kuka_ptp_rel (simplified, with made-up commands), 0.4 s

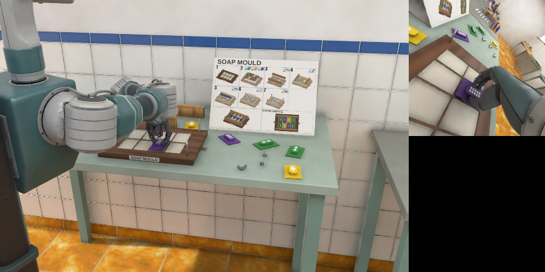R joints 80 -10 -96 54 -123 111 -48, 584 86 45, -2 -7 -100, 33 -94 6, 21, tips 15 29 124, 24 65 125, 6 65 126, -10 42 56, -22 41 51. Torso joints 701. Base. Camera -455 -763 669, 77 48 -42, 53 -85 -1

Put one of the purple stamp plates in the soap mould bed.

PTP_REL {A1 -0.05, A2 -0.43, A3 -0.11, A4 -0.89, A5 -0.06, A6 -0.31, A7 -0.36}
GRIP(6.1)
SET_middle({middle_x -0.6, middle_y -1.4, middle_z -0.9})
SET_ring({ring_x -0.9, ring_y 1.2, ring_z -1.0})
SET_little({little_x -0.4, little_y 1.0, little_z 0.1})
